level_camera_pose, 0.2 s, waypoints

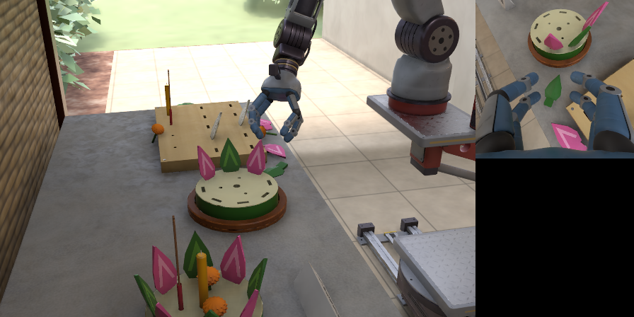R 71 461 1121, -23 73 -64, -93 3 38, 49, tips 18 -33 147, 18 33 147, -18 33 146, -18 -33 147. Base. Camera 1379, -1 43 90, 100 2 0
R518615530477573436407503538049t500500500i500500500m500500500r500500500 B500500500

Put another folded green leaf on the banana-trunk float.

R520615529463572442411490545050m500500501r500499501 B500499500
